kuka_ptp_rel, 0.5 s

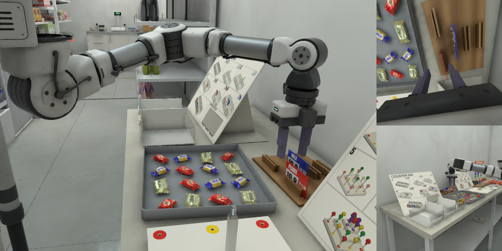R joints -24 103 91 92 77 89 35, 740 -213 954, -1 0 -100, 97 -23 -1, 44. Torso joints 620. Base. Camera 228 -662 1247, 44 83 -35, 89 -46 2

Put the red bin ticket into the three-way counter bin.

PTP_REL {A1 2.45, A2 -0.79, A3 0.96, A4 -2.57, A5 0.71, A6 -0.38, A7 0.23}
